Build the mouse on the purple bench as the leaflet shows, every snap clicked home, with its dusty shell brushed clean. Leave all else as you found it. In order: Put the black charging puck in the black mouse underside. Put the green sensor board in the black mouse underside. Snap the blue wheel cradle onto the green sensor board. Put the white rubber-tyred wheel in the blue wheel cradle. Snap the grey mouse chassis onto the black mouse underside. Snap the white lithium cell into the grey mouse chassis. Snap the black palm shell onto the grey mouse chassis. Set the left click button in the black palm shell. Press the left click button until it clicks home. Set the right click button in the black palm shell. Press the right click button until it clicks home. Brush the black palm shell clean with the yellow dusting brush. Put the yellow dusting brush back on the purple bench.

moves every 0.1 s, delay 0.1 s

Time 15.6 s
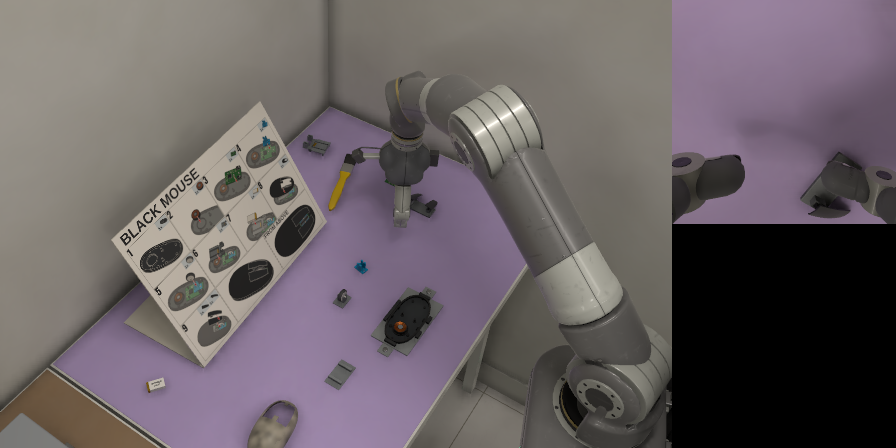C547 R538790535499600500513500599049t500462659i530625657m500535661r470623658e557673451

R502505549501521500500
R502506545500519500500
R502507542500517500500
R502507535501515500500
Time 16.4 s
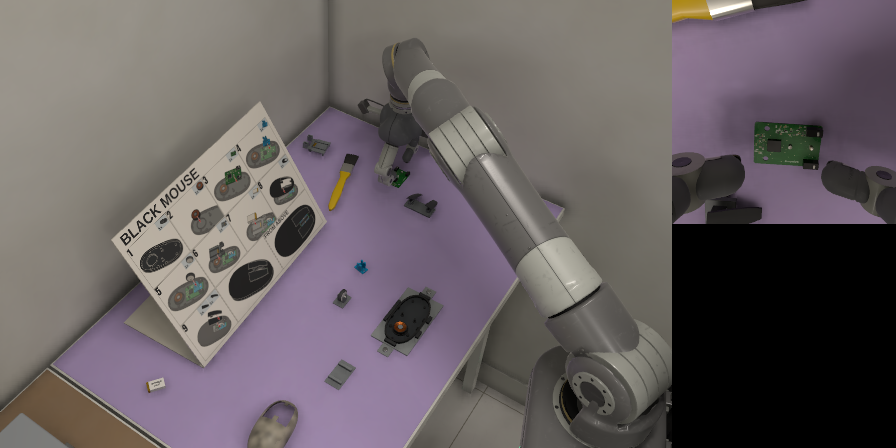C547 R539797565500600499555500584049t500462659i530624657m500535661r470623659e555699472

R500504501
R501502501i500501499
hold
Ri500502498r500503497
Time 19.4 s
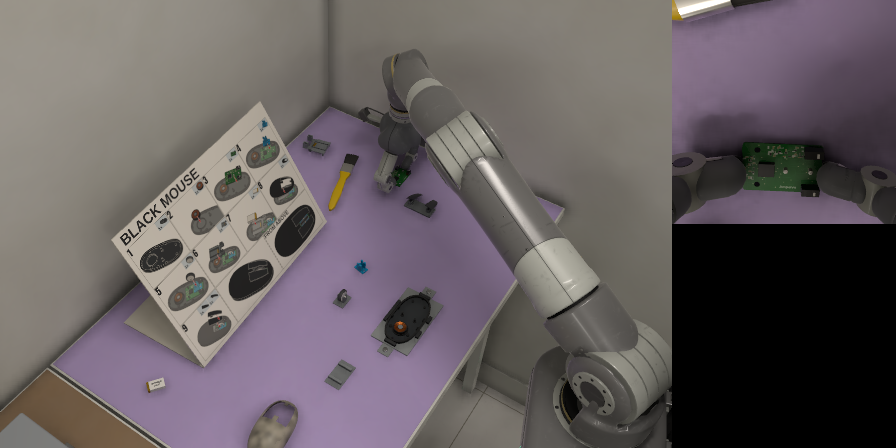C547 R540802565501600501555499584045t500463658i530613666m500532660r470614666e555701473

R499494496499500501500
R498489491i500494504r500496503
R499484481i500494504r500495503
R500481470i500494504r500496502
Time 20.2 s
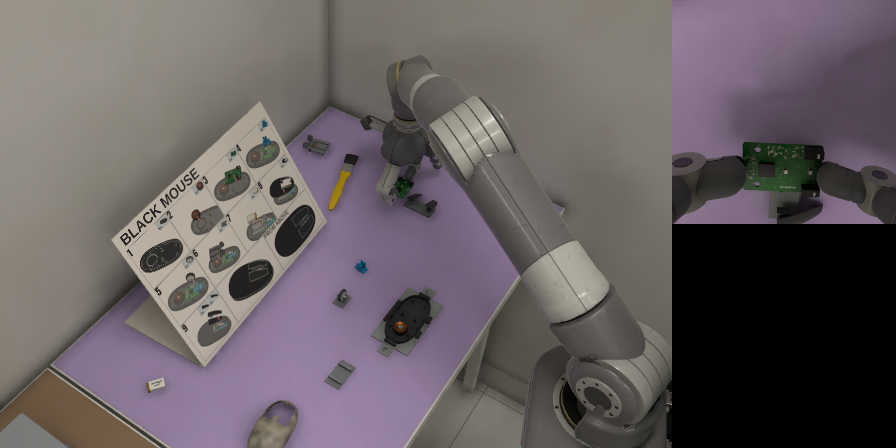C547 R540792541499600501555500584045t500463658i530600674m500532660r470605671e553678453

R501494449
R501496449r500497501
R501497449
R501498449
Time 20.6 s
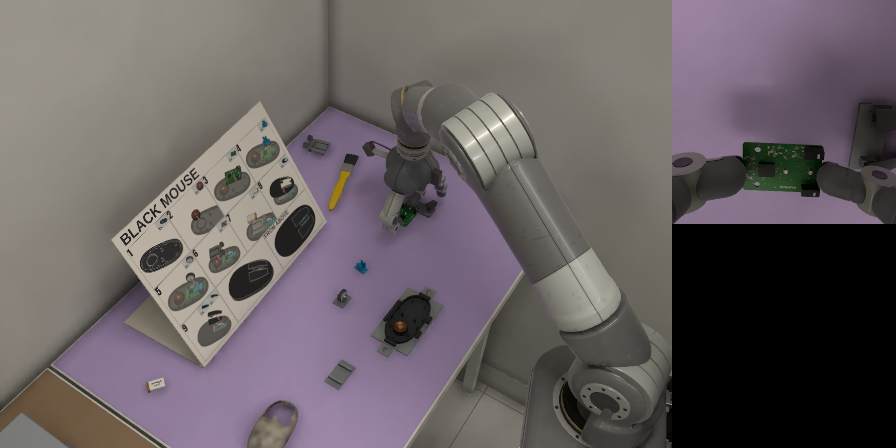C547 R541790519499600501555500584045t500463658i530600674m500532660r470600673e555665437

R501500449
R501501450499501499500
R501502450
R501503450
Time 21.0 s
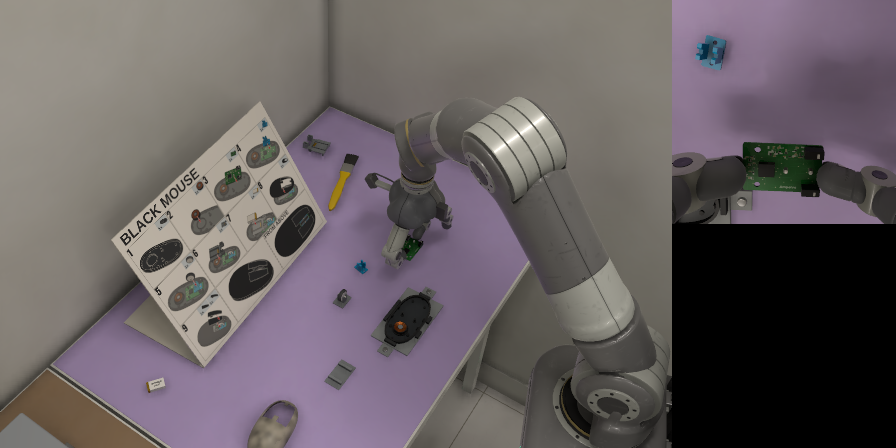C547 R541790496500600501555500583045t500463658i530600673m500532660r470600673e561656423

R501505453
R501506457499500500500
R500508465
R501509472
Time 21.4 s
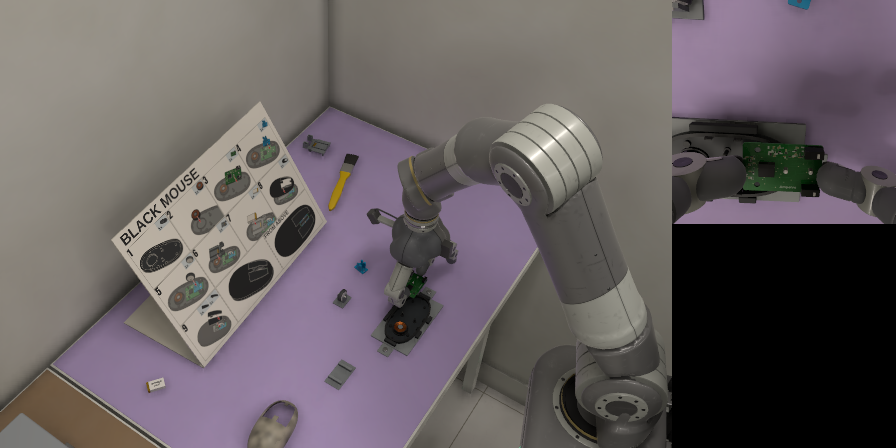C547 R542793477499600500555500583045t500463658i530600673m500532660r470600673e566652414

R500510481
R500510489
R500508495
R500505499
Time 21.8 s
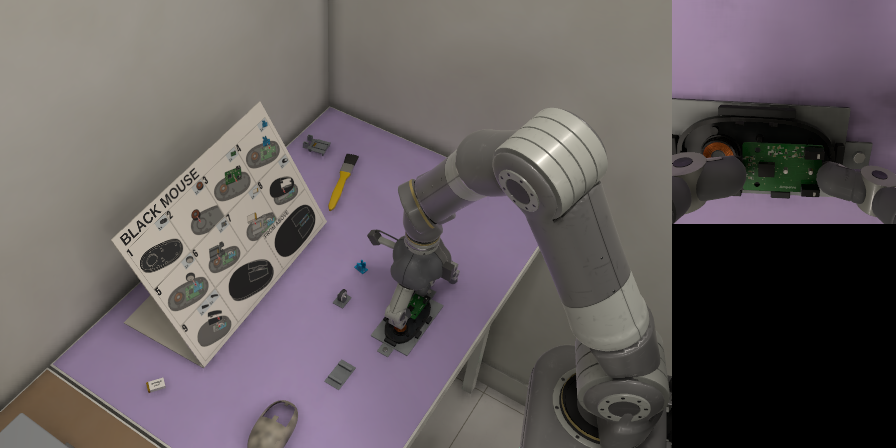C547 R542797471500600500555500583045t500463658i530600673m500532660r470600673e566652413

hold
hold
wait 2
R500501500
R500502500501500500500
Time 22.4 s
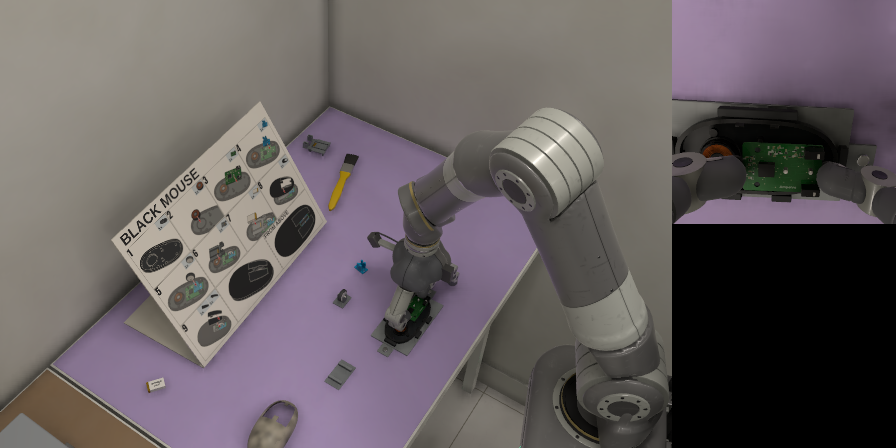C547 R542798471500600500555500583045t500463658i530600673m500532660r470600673e565652414

R500503500
hold
R500503500
R500504500
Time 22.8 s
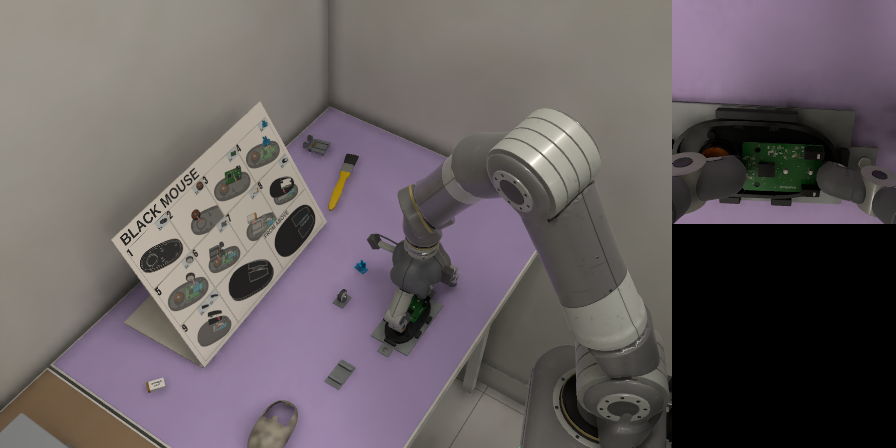C547 R542800471500600501555500583045t500463658i530600673m500532660r470600673e564652414

R500503500
hold
hold
Rt500502500m500497499
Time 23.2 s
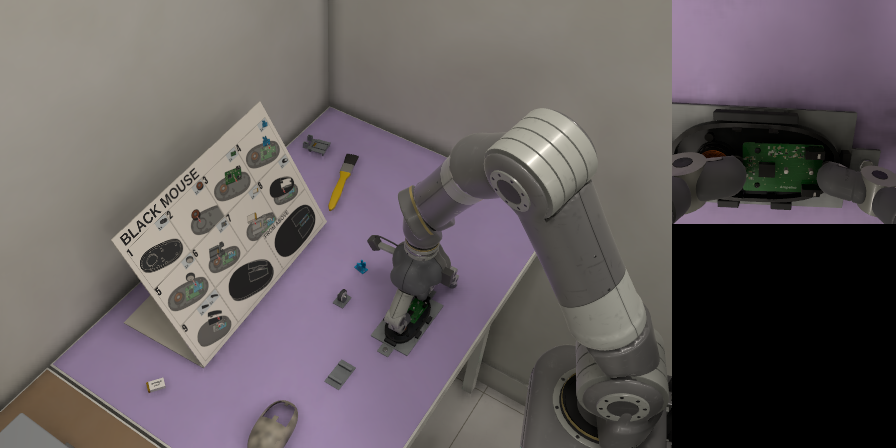C547 R542800471500600501555500583045t500464658i530600673m500532660r470600673e564653414

R500500500t500501500m500499500
R500499500t500499502m500501500
Rt500498503m500503500
R500499500
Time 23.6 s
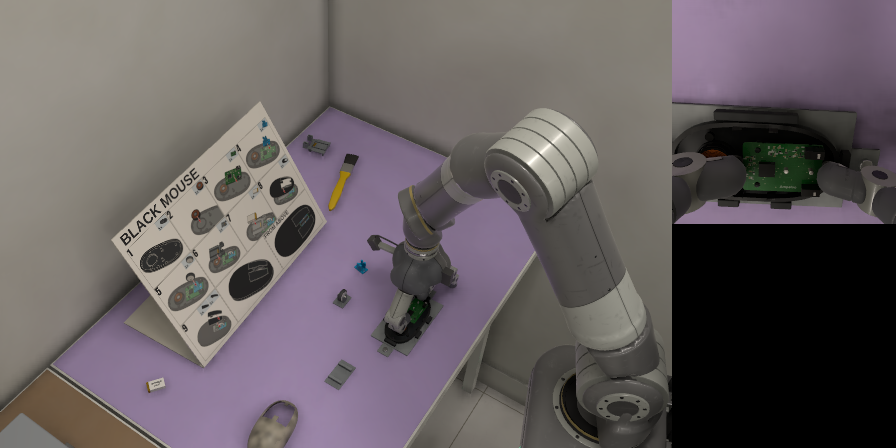C547 R542800471500600501555500583046t500463659i530600673m500533660r470600673e564653414

hold
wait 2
Rt500499500
R500496500t500509498i500525483m500492500r500525483
R500489500t500512498m500488500
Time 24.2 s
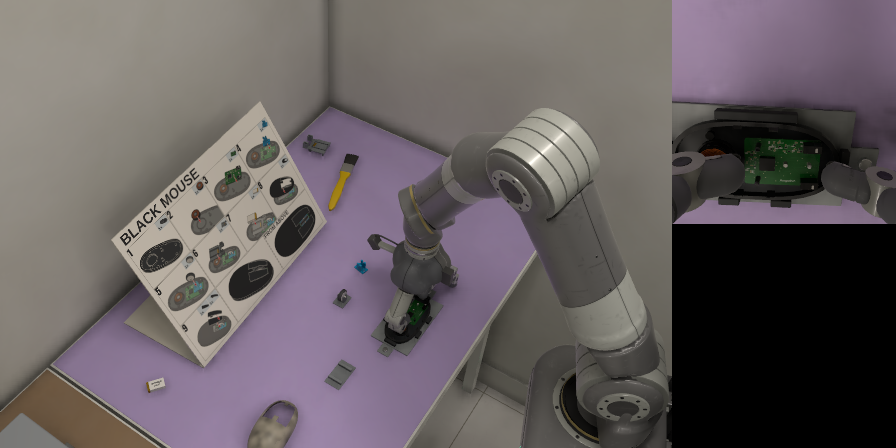C547 R542799471500600500555500583049t500462660i530600673m500535660r470601673e565652414

R495481506500502499500m500488500r500520486
R487476516500504499500t500511499m500489500
R477478526500506500500t500502498i500501499m500497498r500501499
R471484534499507500500t500508496i500497503m500487493r500496504
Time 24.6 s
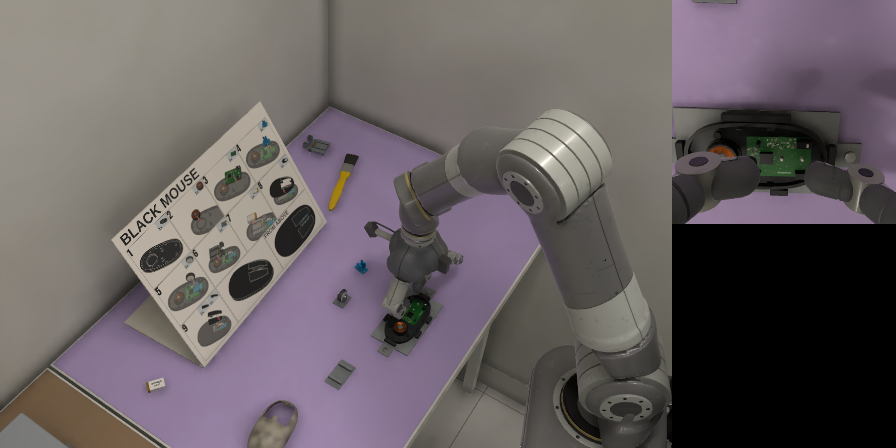C547 R536789478500600501560499580022t500475658i530624657m500520660r470625657e565652412

R468492538499508500500t500501500i500501500m500498500r500500499
R468500537500508500500t500502501r500501499
R472506532500507500500t500502502
R478511526500506501500t500505497i500498501m500491496r500498502
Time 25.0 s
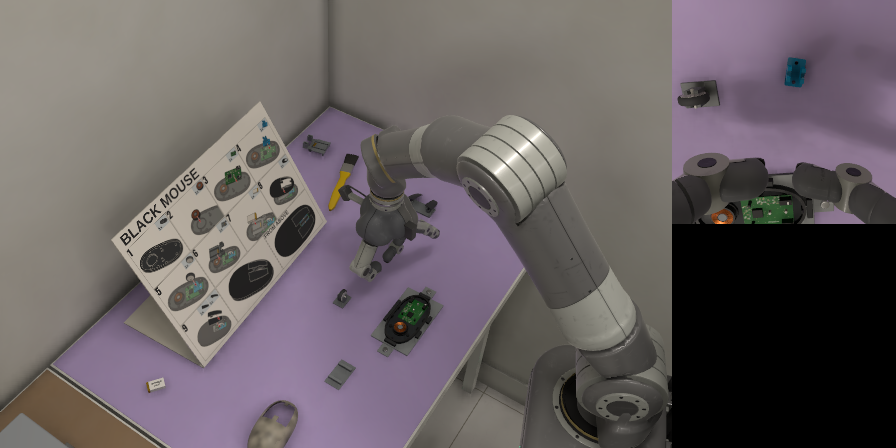C547 R523788493501600499569500572017t500478658i530625657m500518660r470624657e552661419

R485514519501505501500t500502500i500499500m500500501r500501500
R491514511i500501499m500502501
R496512505
R499507501
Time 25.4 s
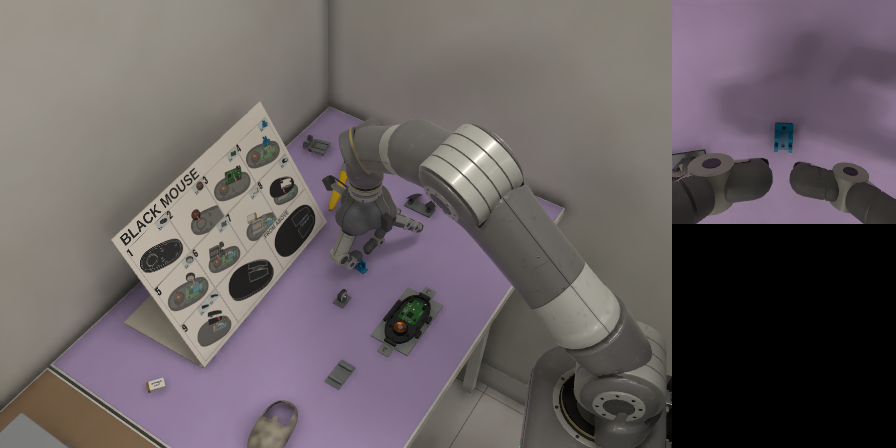C547 R518794499501600500572500569013t500480657i530625657m500516660r470625657e546667424

R500503500
hold
hold
hold
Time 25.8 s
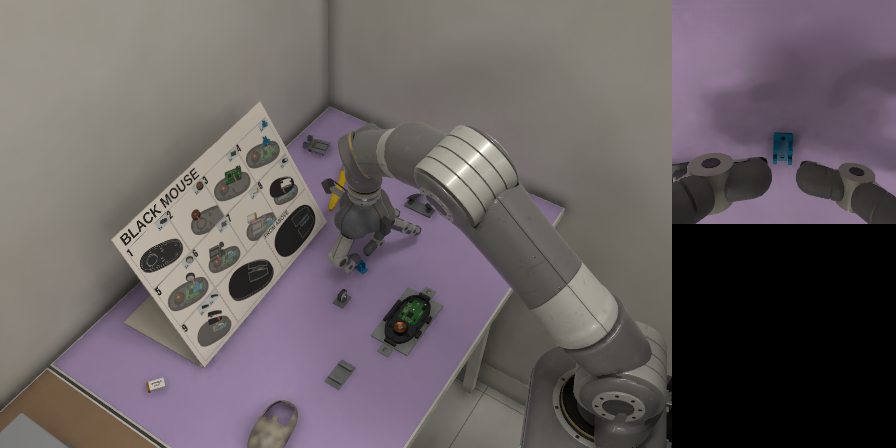C547 R518795499500600500572500569015t500480658i530625656m500518660r470624658e545667424

R500504500
R500508500
R500509500
R500507500
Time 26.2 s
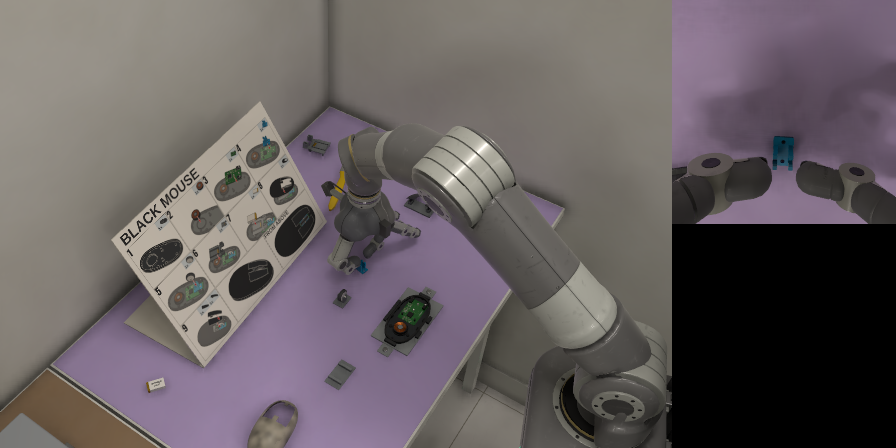C547 R518798499500600500572500569015t500480658i530625656m500518660r470624658e544669425

R501505500
R501503500
R500501500
hold
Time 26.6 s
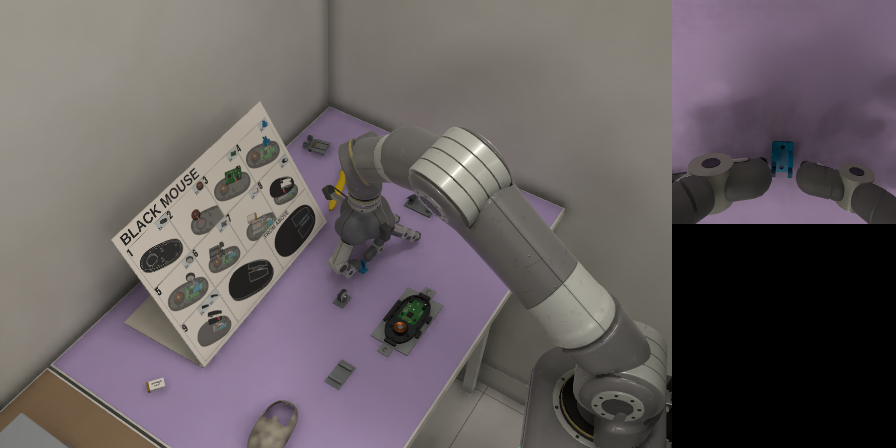C547 R518800499500600500572500569015t500480658i530625656m500518660r470624658e544669426

hold
Rt500505500m500495500r500501499
hold
Rm500495500
Rt500504500m500495500
Rt500499499i500499501m500499499
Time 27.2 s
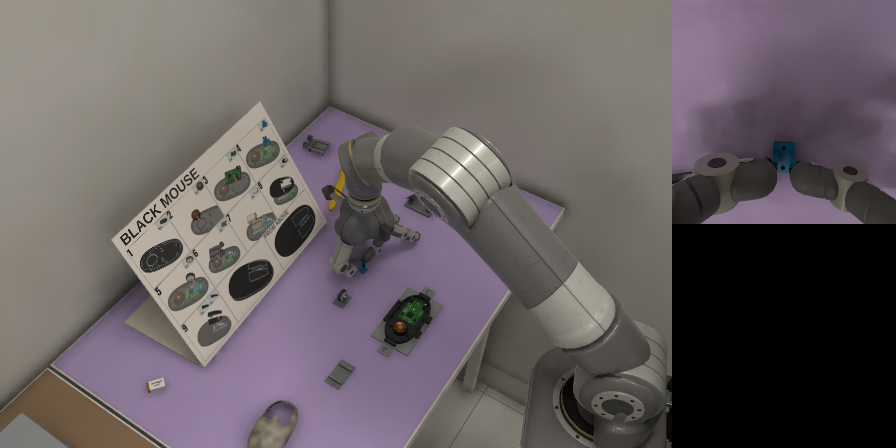C547 R518799499500600500572500569007t500483658i530625656m500514661r470623659e544669426

Rt500501498i500496503m500496497r500500499
Rt500503497i500493506m500493495r500496503
Ri500493506r500492506
Rt500505498i500492506m500493497r500493506
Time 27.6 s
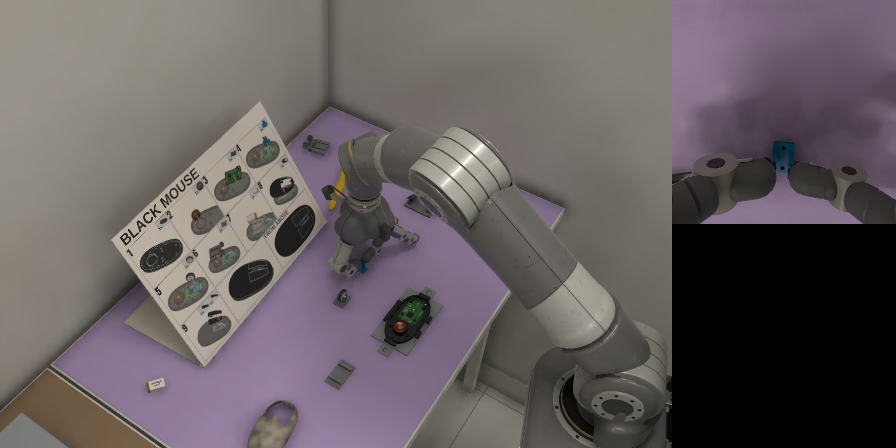C547 R518799499500600500572500569007t500483658i530619662m500513659r470613667e544669426

Ri500492506r500495504
Ri500492506r500498502
Ri500492505
Ri500492505r500498501
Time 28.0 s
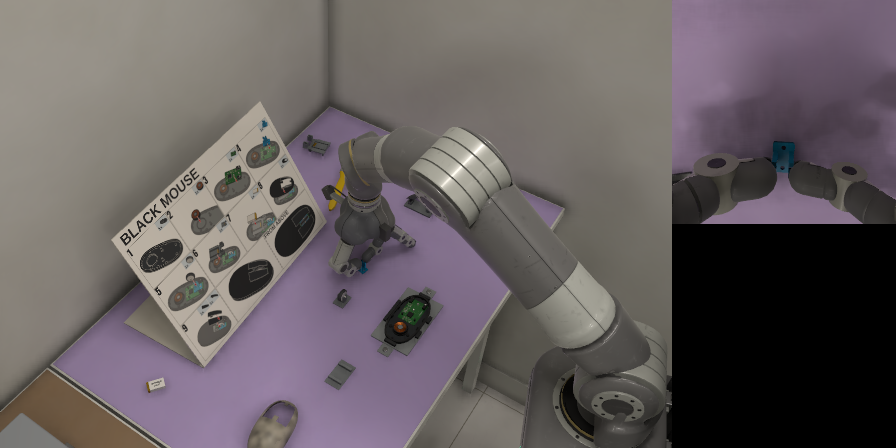C547 R518799499500600500572500569007t500483658i530610668m500514660r470609669e544669426

R501496500500501500500i500492505r500497502
R501489499500502500500i500492505r500496503
R505482494500508500500t500505497i500493504r500496503
R511479488499517500500r500499501
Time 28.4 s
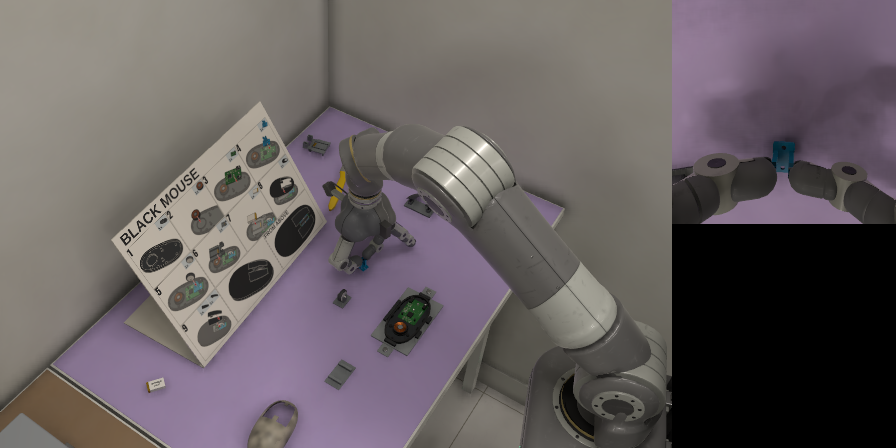C547 R520794497500600500578500562007t500483658i530600674m500513660r470605672e546667423

R516480483499524500500r500502499
R520485480500529500500e508488475
R521490479500531501500i500498501e507489474
R521494478500532501500e507491477
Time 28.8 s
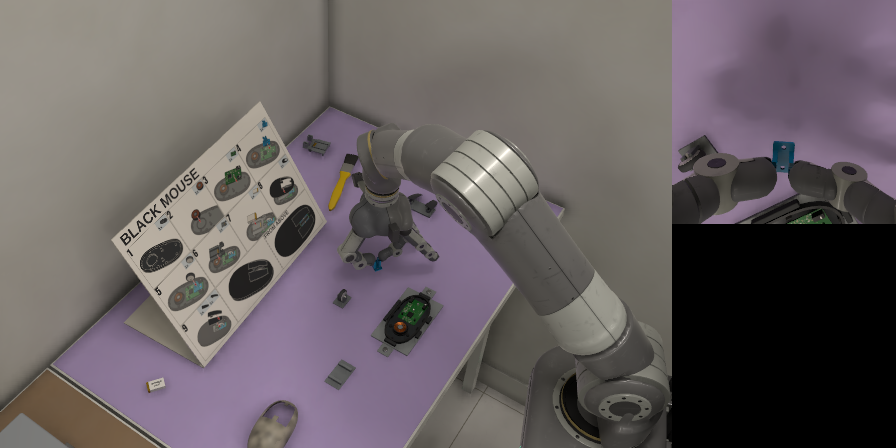C547 R527788490498600500596502528007t500483658i530599675m500513660r470607671e550661413

R521497478499532500500
R521499478499531500500
R520502479500530500500
R519505481500529500500
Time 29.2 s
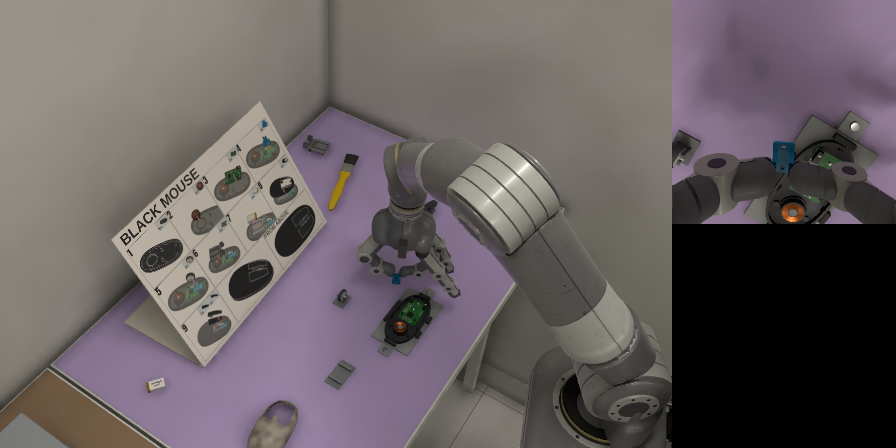C547 R536787480497600501598503480007t500483658i530597676m500513660r470608670e553658403

R517507483500526500500
R514509486500521500500
R510511489500515500500
R506513493500509499500
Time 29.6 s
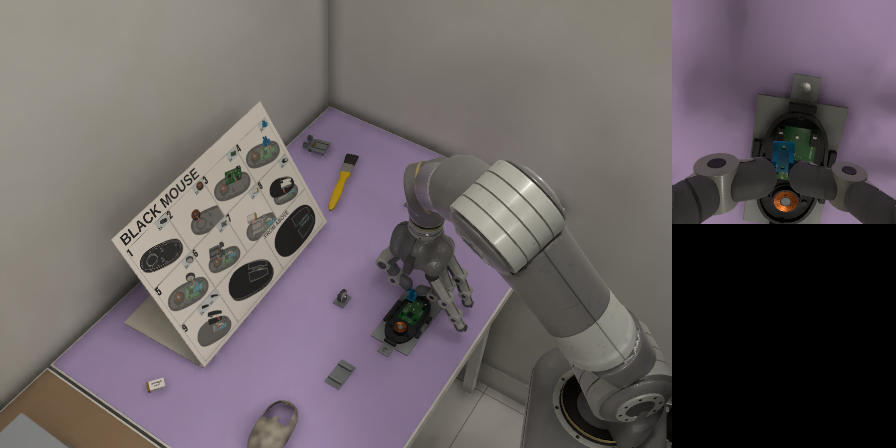C547 R543791474497600502586504449007t500483658i530597676m500513660r470608670e552658398

R504512497500505499500
R501507499
R500503500
R500501500
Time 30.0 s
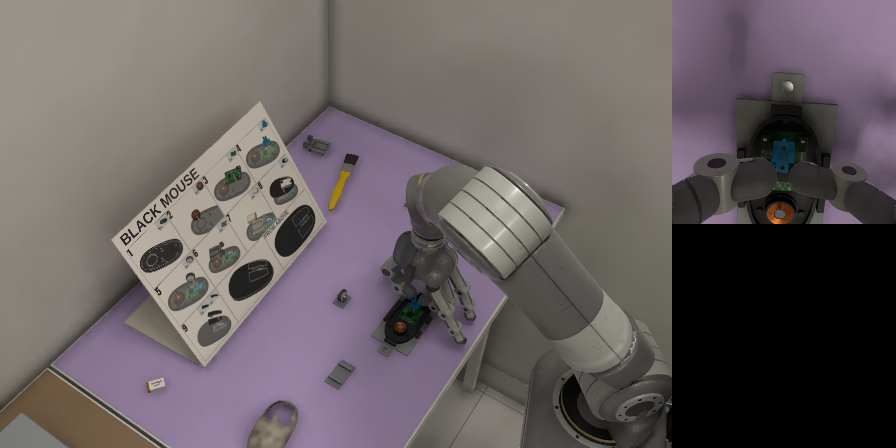C547 R544795473498600502583503445007t500483658i530597676m500513660r470608670e550660398

hold
hold
R500501500
R500502500
R500502500
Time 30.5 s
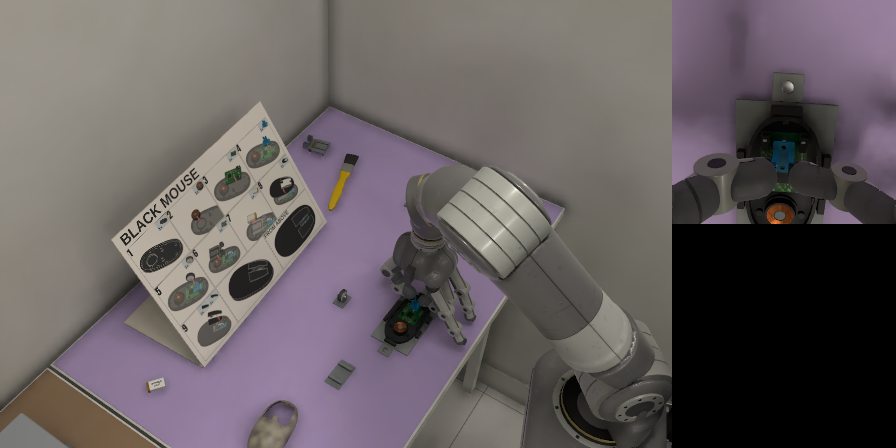C547 R544796473498600502583503445007t500483658i530597676m500513660r470608670e549660398

R500502500
R500502500
hold
R501502500
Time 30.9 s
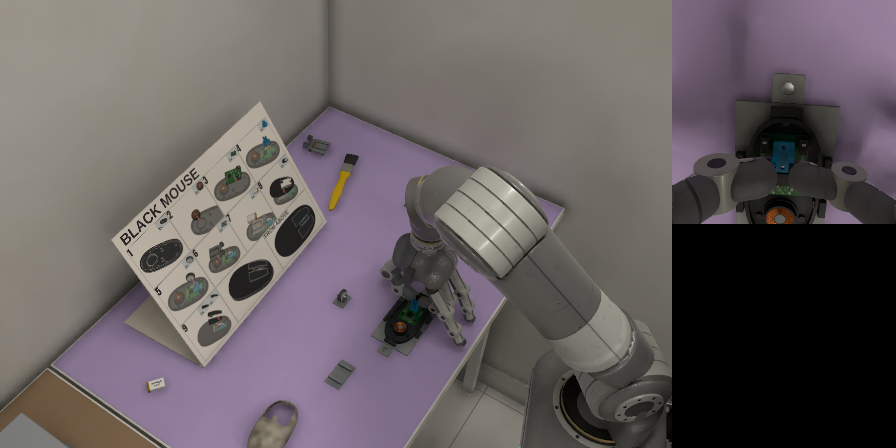C547 R544796473498600502583503445007t500483658i530597676m500513660r470608670e549661399

R500502500
R500502500
hold
hold
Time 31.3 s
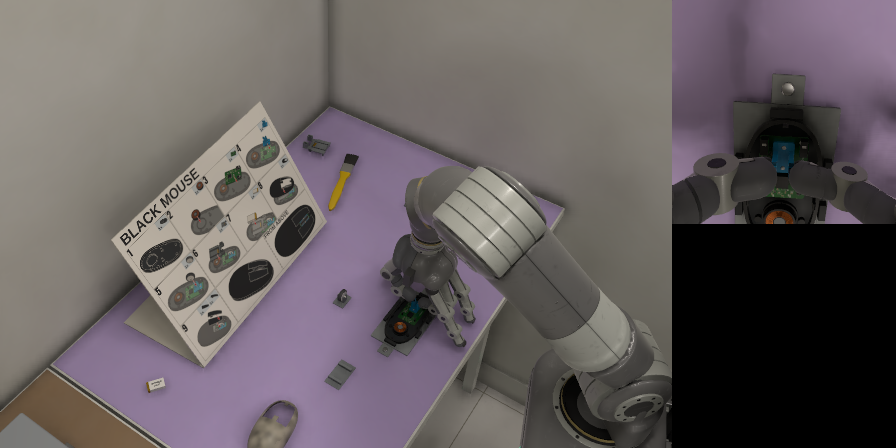C547 R544797473498600502583503445007t500483658i530597676m500514660r470608670e549661399

hold
R500503500
R500506500
R500507500
R500508500
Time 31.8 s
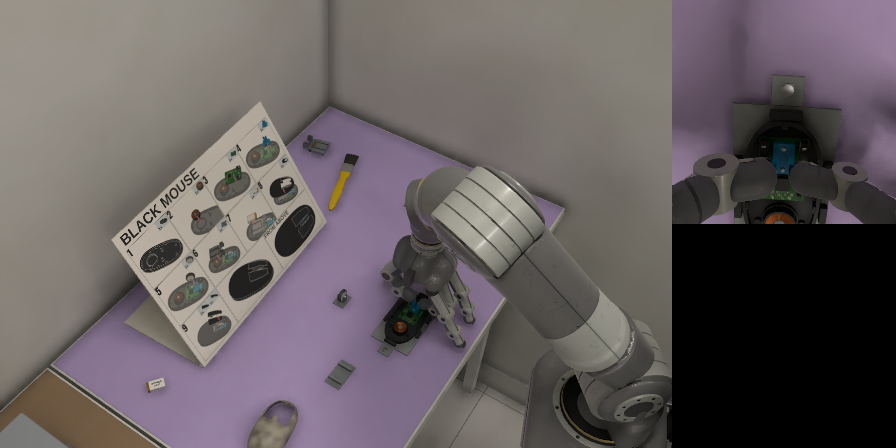C547 R544798473498600502583503445008t500483657i530597676m500514660r470608670e548661400

R500508500
R500508499
hold
R501505499
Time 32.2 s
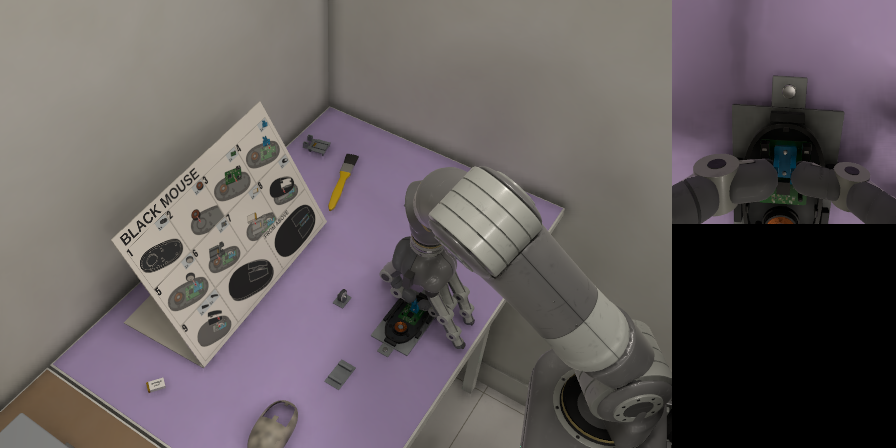C547 R544799473498600502583503445008t500484656i530597676m500515659r470608670e547662400

R501501499
R501497499
R500497500
R500497500
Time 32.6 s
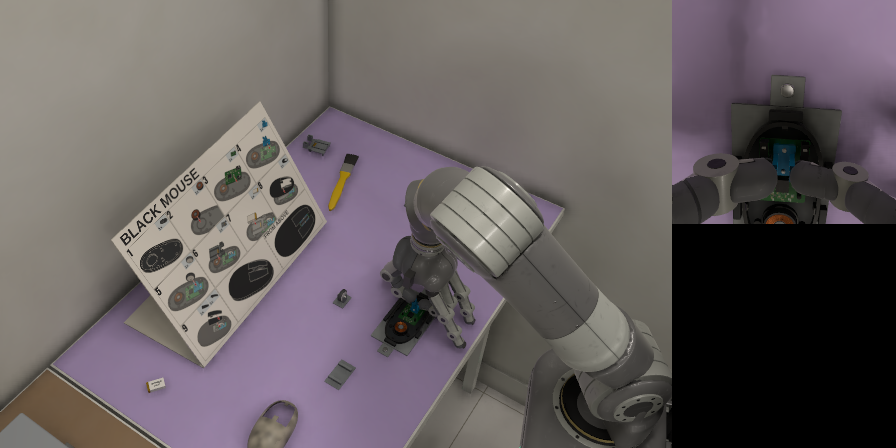C547 R544798473498600502583503445008t500483657i530597676m500514660r470608670e548661399

hold
hold
hold
hold
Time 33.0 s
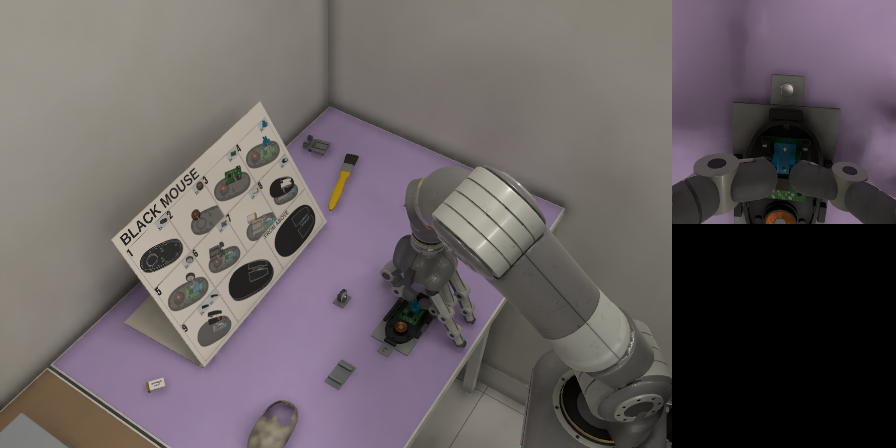C547 R544797473498600502583503445007t500483657i530597676m500514660r470608670e548661399

Rt500502499m500496498
R500499500t500500499m500499500
Rt500498500m500502500
R500499500t500497500m500503500
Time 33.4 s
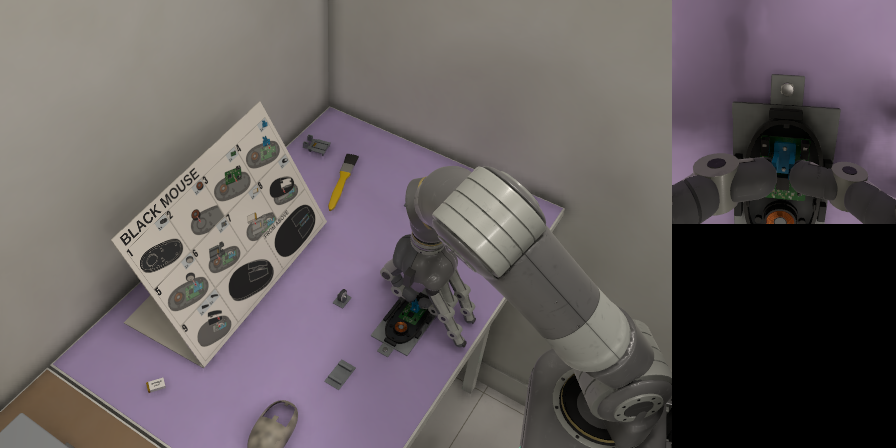C547 R544797473498600502583503445008t500483657i530597676m500514660r470608670e549661399

Rt500497500m500504500
Ri500512493r500508495
Ri500520488r500509494
Ri500520487
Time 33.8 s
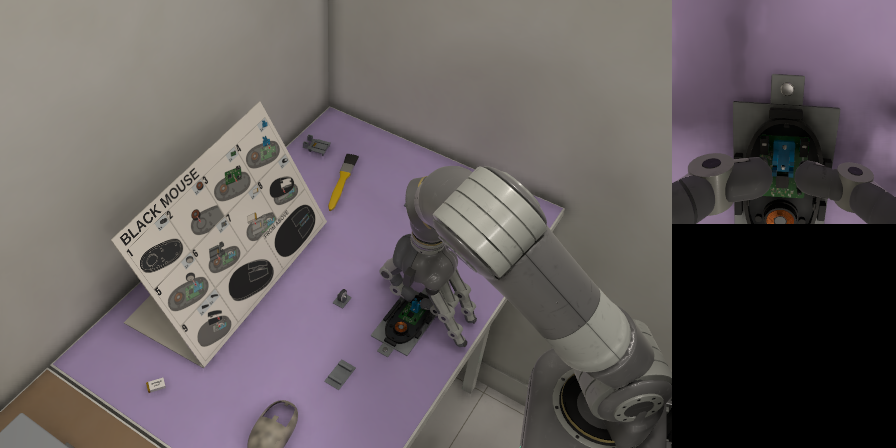C547 R544797473498600502583503445015t500480657i530607670m500518660r470613667e549661399

R500499500t500496501i500514490m500504500r500506495
R499492500500499500500t500495501m500505500r500509493
R498485500500497500500i500508493r500508493
R492481501500489500500t500497500i500505496
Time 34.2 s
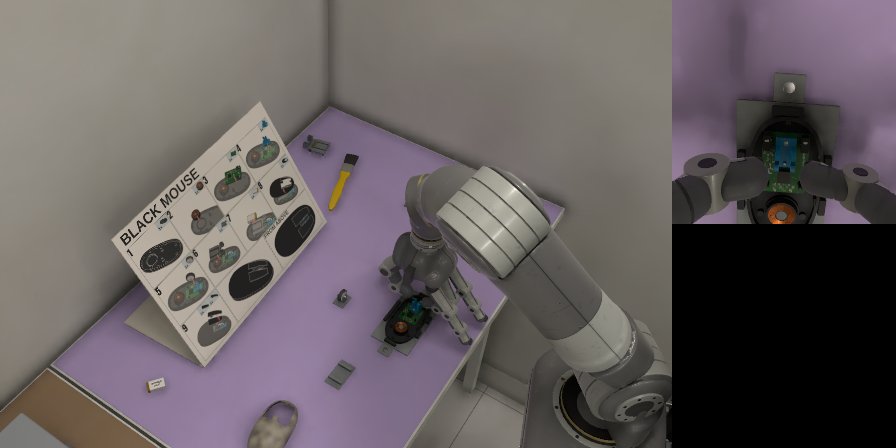C547 R543793473498600502584503447022t500476658i530620661m500522660r470622660e551659397

R484480503500480500500i500504496r500503497
R478484505500473499500
R476489504500470499500
R475493505500469499500
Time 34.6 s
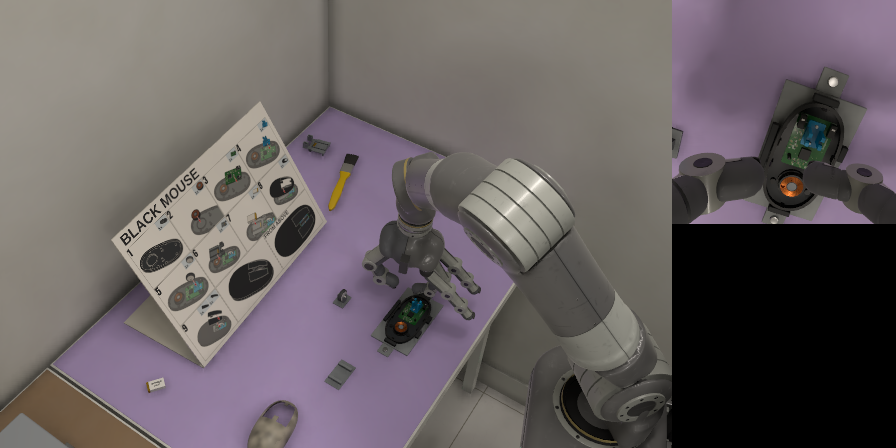C547 R535786475498600502598502482024t500475658i530624657m500523660r470624657e556656398

R475495505500469499500
R475497505500469499500
R475499504500469500500
R476501504500469500500
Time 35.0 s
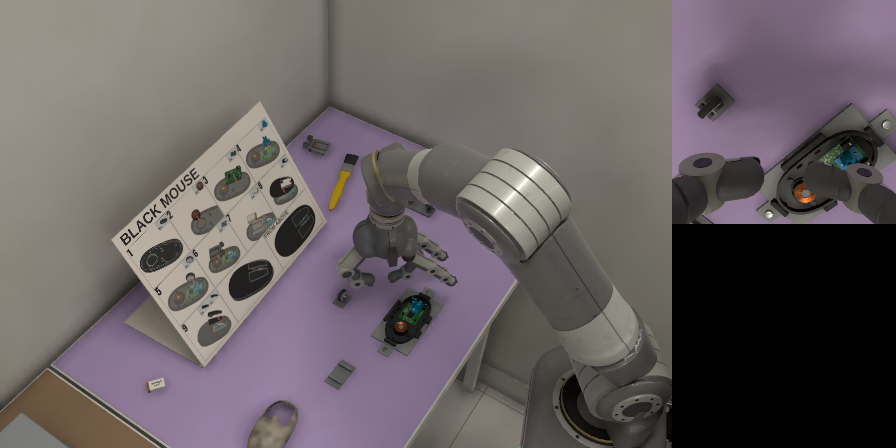C547 R523785476499600501595500530025t500475658i530624657m500523660r470624657e555657403

R476502504500469500500
R477504504500471500500
R479506504500473500500
R482508503499477500500
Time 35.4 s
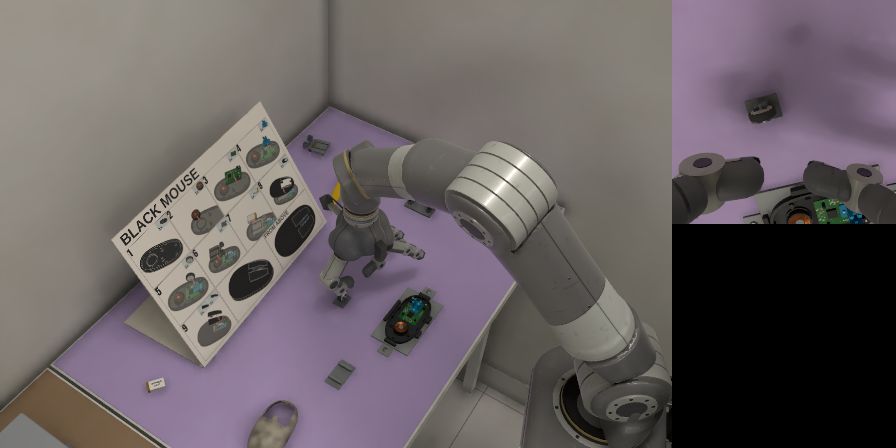C547 R513787478500600500572500569025t500475658i530624657m500523660r470624657e552659408

R486510503499482500500
R491512502500488500500
R494512501500493501500
R497508500
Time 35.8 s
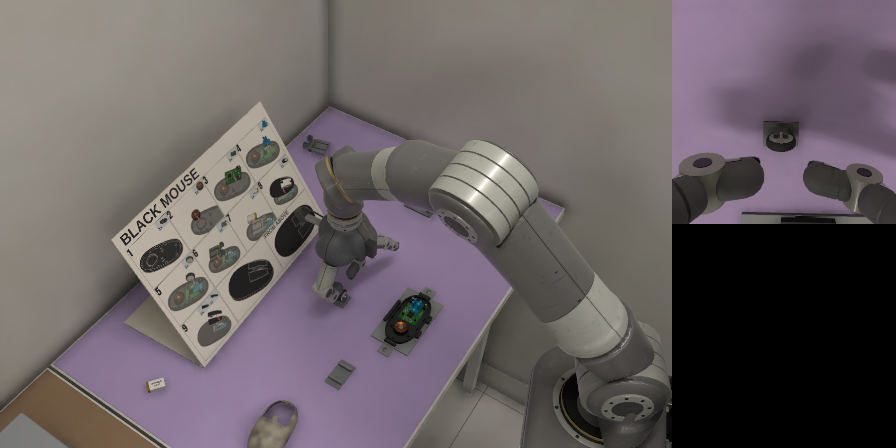C547 R508792479500600499556500583025t500475658i530624657m500523660r470624657e548662412

R500505500
R501502500501500500500
hold
hold
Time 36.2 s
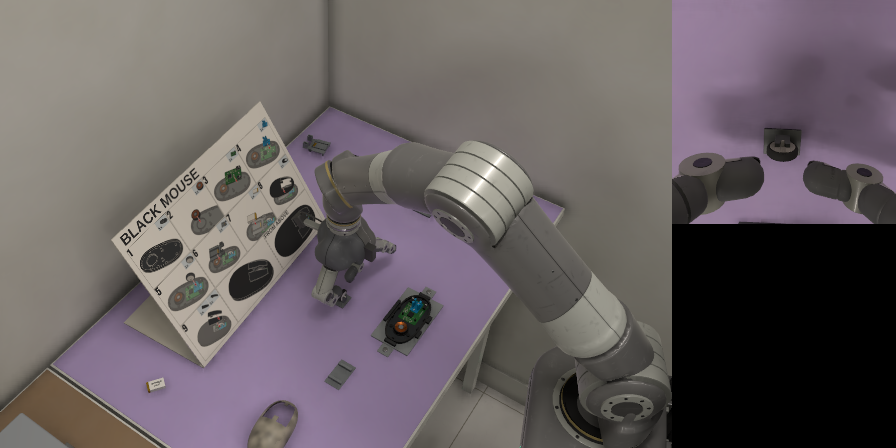C547 R508793479500600500555500583025t500475658i530624657m500523660r470624657e547663412

R500504500
R500509500499500500500
R500510500
R500509500
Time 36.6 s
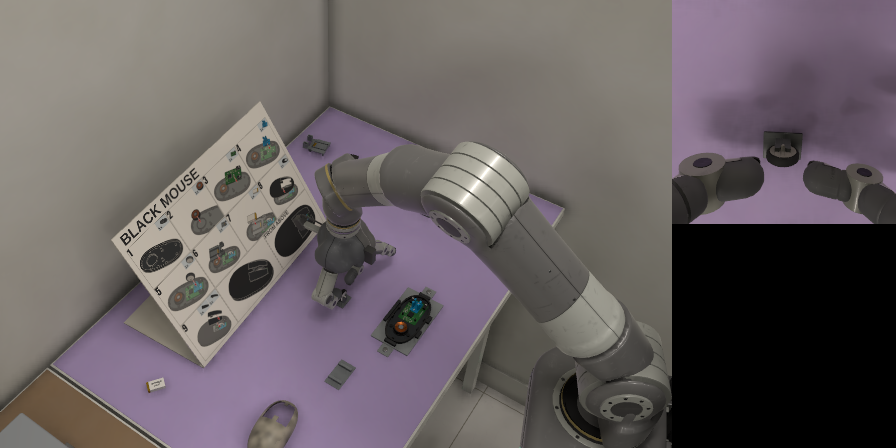C547 R508796479500600499555500583025t500475658i530624657m500523660r470624657e546664413

R500508499
R500506500
R500504500
R500502500
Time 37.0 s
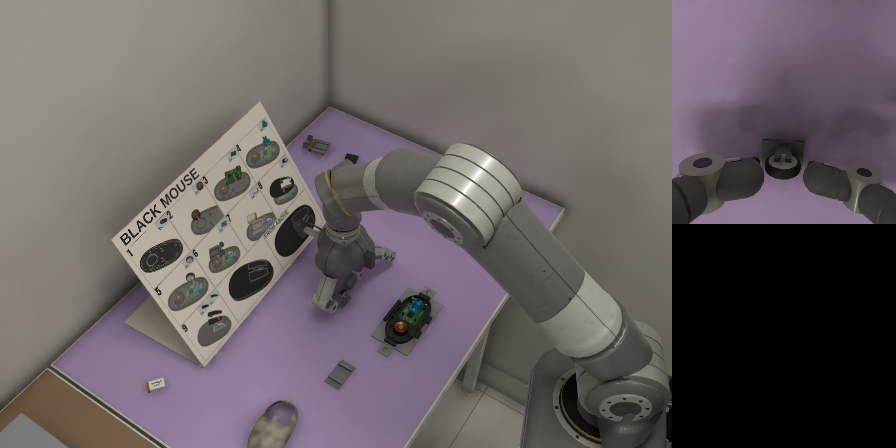C547 R508799479500600499555501583025t500475658i530624657m500523660r470624657e545665414

R500501500
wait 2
Rt500505500m500495500
hold
Rt500505500m500495500
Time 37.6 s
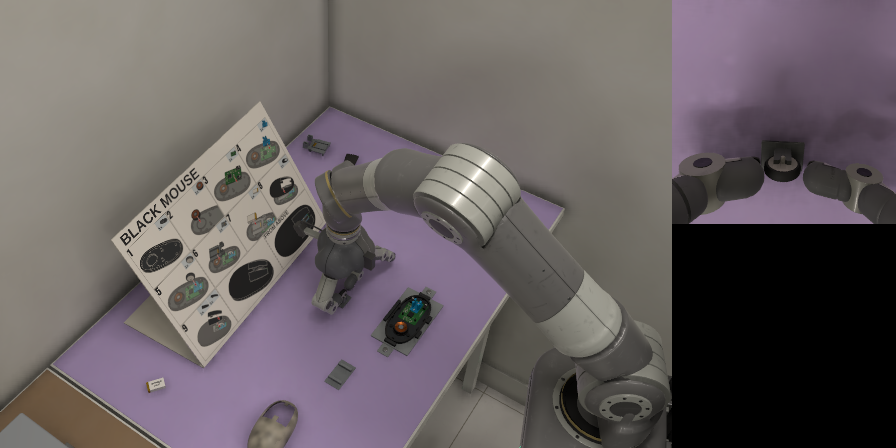C547 R508799479500600499555500583021t500477658i530624657m500521660r470624657e544665414

Rt500501500m500495500
Rt500500499m500498498
Rt500502498i500496504m500495497r500496504
Rt500504497i500493506m500493496r500493506
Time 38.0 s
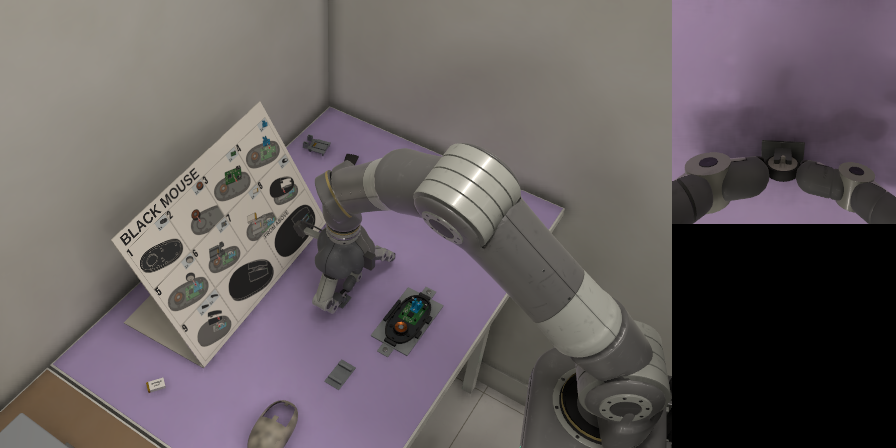C547 R508799479500600499555500583017t500478658i530624657m500518660r470624657e545665414

Ri500493506r500493506
Rt500505498i500492506m500492497r500492506
Ri500492506r500492506
Ri500492506r500492506
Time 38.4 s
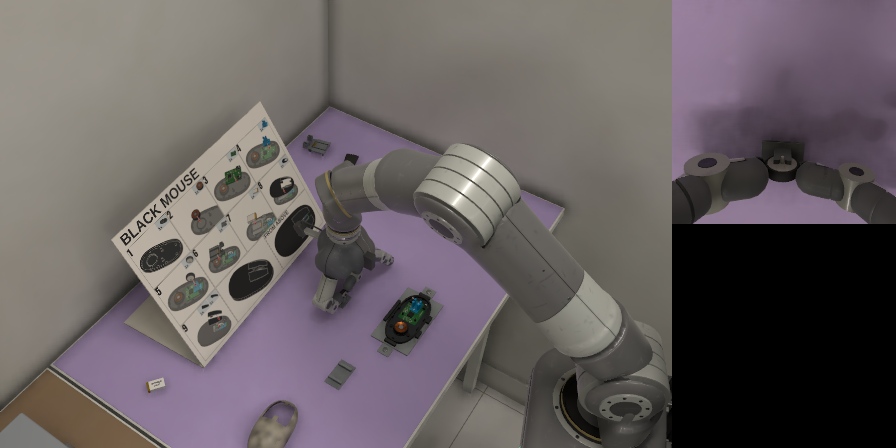C547 R508799479500600499555500583017t500478658i530616664m500518660r470616664e544665414

Ri500492505r500492505
Ri500492505r500492505
R500499500i500492505r500492505
R500492500i500492505r500492505
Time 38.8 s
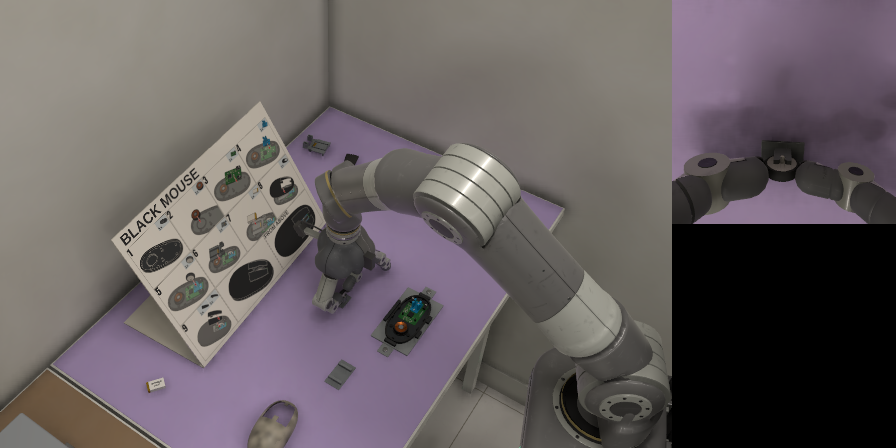C547 R508799479500600499555500583017t500478658i530606671m500518660r470606671e545665414

R502483500
R511474498
R522470496
R536475494
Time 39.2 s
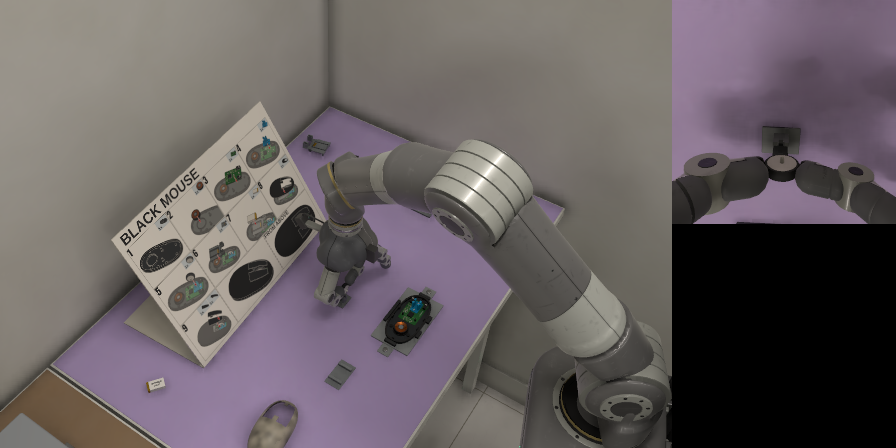C547 R513789478500600500555500583017t500478658i530600675m500518660r470600675e552659411

R546483493
R549493492
R547501492500499499500
R540508493
